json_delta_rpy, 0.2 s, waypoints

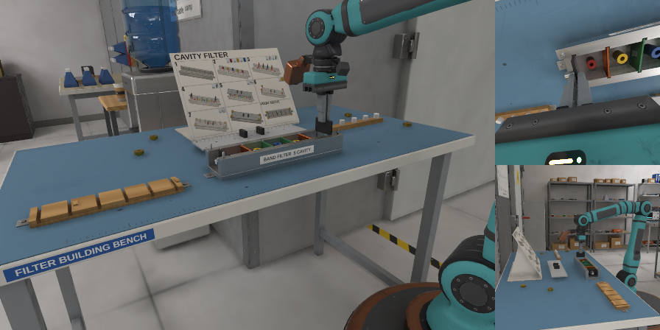R 419 227 94, 0 -1 -100, -34 94 -1, 4. Camera -412 554 295, 93 -13 -36, -15 -99 -4

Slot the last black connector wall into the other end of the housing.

{"arm": {"position": {"x": -0.1, "y": 0.6, "z": -6.0}, "grip": 0.00}}
